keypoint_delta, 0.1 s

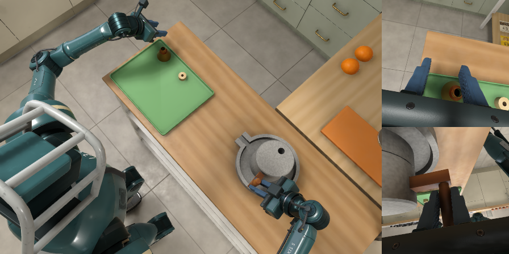R 210 949 131, -53 71 46, -65 0 -76, 18. L -114 968 727, 54 71 46, 64 1 -77, 44. Base. Camera 1971, 1 95 32, 100 -1 0

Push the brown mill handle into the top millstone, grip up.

R503500502490500486514500514 L500500500 B500500500
